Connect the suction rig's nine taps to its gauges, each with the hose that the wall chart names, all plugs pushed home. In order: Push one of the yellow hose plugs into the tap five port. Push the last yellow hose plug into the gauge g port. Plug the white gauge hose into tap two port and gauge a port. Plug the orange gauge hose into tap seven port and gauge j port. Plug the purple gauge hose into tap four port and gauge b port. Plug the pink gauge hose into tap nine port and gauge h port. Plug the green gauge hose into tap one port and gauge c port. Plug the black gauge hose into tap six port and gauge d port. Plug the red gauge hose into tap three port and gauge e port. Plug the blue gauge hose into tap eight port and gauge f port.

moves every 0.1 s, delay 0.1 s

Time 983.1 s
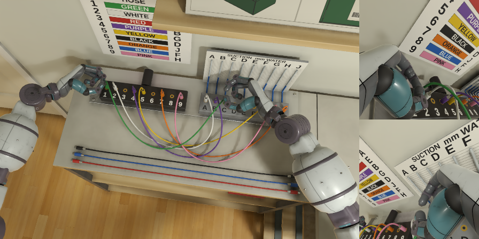C570 R536735362409539514515500599003t524542633i527576635m509554593e626723222 L430752382592537486485500401000t529449633i528436634m509445579e353729253

L501516500t497494495i502505497m500499497
L502510500t498492495i501507496m500499498
L501506500t500484490i502514491m500500502
L500506499t501480488i503518488
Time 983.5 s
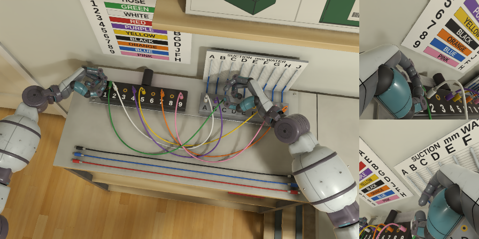C570 R536735362409539514515500599003t524542633i527576635m509554593e626723222 L430758382592537486485500401000t527450632i529435634m509443575e355732253

L499507500m500501503
L499508500t501480488
L500510500i504518489
L500512500
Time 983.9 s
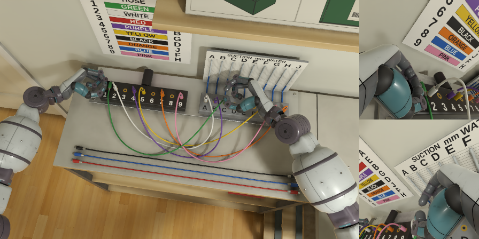C570 R536735362409539514515500599003t524542633i527576635m509554593e626723222 L430759382592537486485500401000t527450633i528436634m509444578e355733253

L500513500t501479488
hold
hold
L500499500
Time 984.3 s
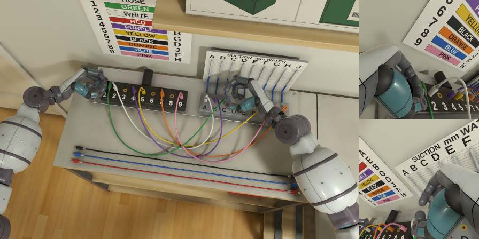C570 R536735361409539514515500599003t524542633i527576635m509554593e626723222 L430759382592538486485500401000t528449633i528436634m509444578e355733253

L501485500
L502470499500500500500i504519488
L502461496501500501500e489479498
L502460494e488478496
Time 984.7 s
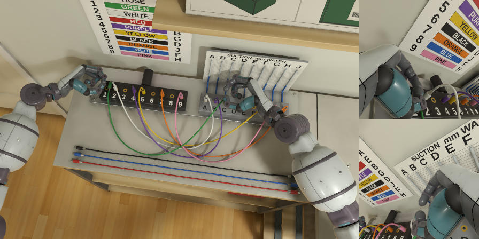C570 R536735362409539514515500599003t524542633i527576635m509554593e625723222 L431748381591538486485500401000t527449633i528436634m509444578e352727252

L502465493500500501500
L503473493500500502500
L502480494
L501488496t501480487i504518488
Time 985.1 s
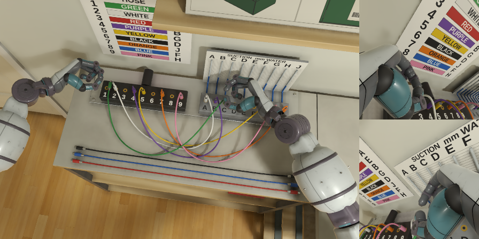C570 R536735362409539514515500599003t524542633i527576635m509554593e625723222 L432736378590541486485500401000t527449633i528436634m509444578e347720250

Lt500484489i503514490m500499498
Lt500489492i503510493m500499497
Lt499493495i502506496m500499497
Lt498498497i501502499m500499497
